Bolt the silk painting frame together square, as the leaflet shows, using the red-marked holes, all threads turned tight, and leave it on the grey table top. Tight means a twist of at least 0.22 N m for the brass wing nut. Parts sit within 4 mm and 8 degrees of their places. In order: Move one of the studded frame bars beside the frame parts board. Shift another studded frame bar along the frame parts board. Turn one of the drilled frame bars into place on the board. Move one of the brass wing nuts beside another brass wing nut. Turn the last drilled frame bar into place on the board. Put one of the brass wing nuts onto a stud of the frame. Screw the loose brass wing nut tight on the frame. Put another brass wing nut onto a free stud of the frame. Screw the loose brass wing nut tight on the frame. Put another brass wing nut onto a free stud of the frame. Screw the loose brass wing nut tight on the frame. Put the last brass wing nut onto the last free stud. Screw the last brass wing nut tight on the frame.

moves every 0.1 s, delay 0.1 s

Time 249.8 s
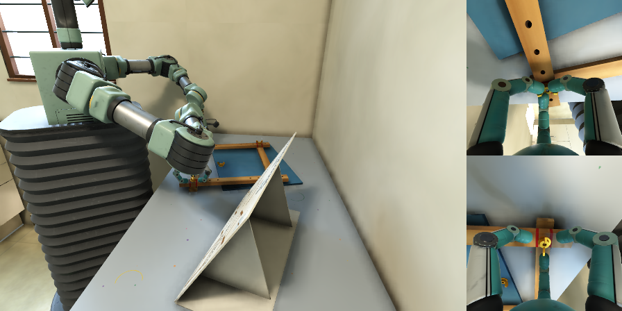C524 R465617456500600500404500527042t500471633i525514633m475514633e476558387 L460618542500600500534500406010t500515631i508496630m488492632e418531590

R499499499500423500500
R499499499500423500500
R499499499500424500500
R499498499500424500500e508475505
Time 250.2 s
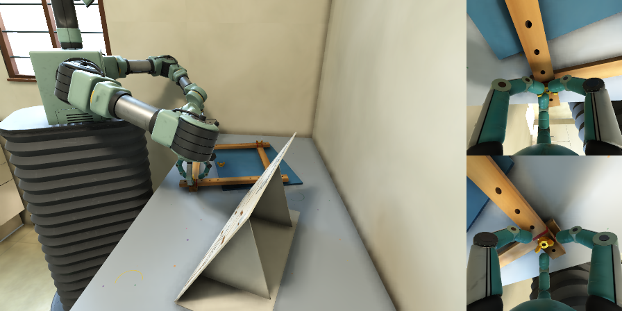C524 R465617456500600500418500443042t500471633i525514633m475514633e478551388 L460618542500600500534500406010t500515631i508496630m488492632e418531590

R499498499500424500500
R500498499500424500500
R500499500500424500500
R500499500500423500500
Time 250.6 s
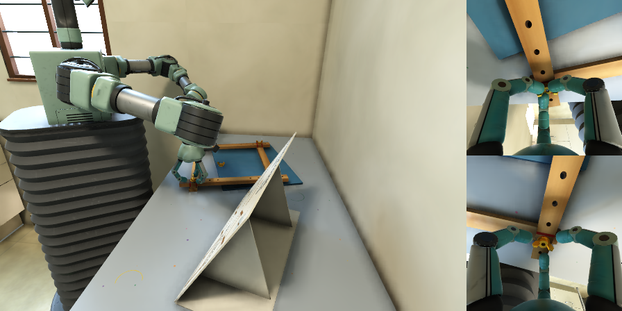C524 R465617456500600500490500401042t500471633i525514633m475514633e481543389 L460618542500600500534500406010t500515631i508496630m488492632e418531590

R500499500500423500500
R500498500500424500500
R500498500500426500500
R499498501500426500500
